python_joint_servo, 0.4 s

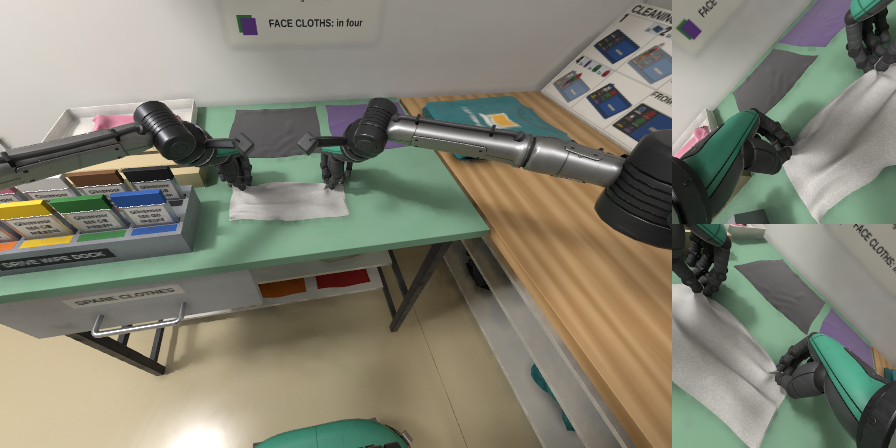R joints 93 40 -92 92 56 -54 53, 627 -97 815, 0 6 -100, 98 20 1, 0, tips 16 43 123, 21 57 125, 4 57 125, -13 52 122, -28 54 110. L joints 96 38 -95 87 63 -48 42, 644 99 815, 0 -5 -100, -95 31 -2, 0, tips 16 -45 122, 23 -56 125, 5 -55 124, -13 -51 122, -27 -53 109. Torso joints 180. Base. Head -10 38. Camera 173 -15 1219, 63 -14 -76, -17 -98 4
right.servo_j([1.619, 0.698, -1.597, 1.612, 0.974, -0.950, 0.917])
right.gripper.move(0.000)
right.move_thumb(0.016, 0.043, 0.123)
right.move_index(0.021, 0.057, 0.125)
right.move_middle(0.004, 0.057, 0.125)
right.move_ring(-0.013, 0.052, 0.122)
right.move_little(-0.028, 0.054, 0.110)
left.servo_j([1.675, 0.671, -1.665, 1.516, 1.104, -0.841, 0.735])
left.gripper.move(0.000)
left.move_thumb(0.016, -0.045, 0.122)
left.move_index(0.023, -0.056, 0.125)
left.move_middle(0.005, -0.055, 0.124)
left.move_ring(-0.013, -0.051, 0.122)
left.move_little(-0.027, -0.053, 0.109)
torso.move(0.180)
base.move(0.000, 0.000, 0.000)
head.move(-0.174, 0.665)

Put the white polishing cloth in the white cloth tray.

right.servo_j([1.663, 0.722, -1.561, 1.660, 1.021, -1.015, 0.899])
right.move_thumb(0.019, 0.069, 0.110)
right.move_index(0.020, 0.040, 0.118)
right.move_middle(0.004, 0.050, 0.122)
right.move_ring(-0.013, 0.051, 0.122)
right.move_little(-0.027, 0.053, 0.110)
left.servo_j([1.721, 0.699, -1.629, 1.566, 1.144, -0.909, 0.721])
left.move_thumb(0.018, -0.068, 0.110)
left.move_index(0.020, -0.039, 0.118)
left.move_middle(0.004, -0.049, 0.122)
left.move_ring(-0.013, -0.052, 0.122)
left.move_little(-0.027, -0.054, 0.109)
head.move(-0.176, 0.665)
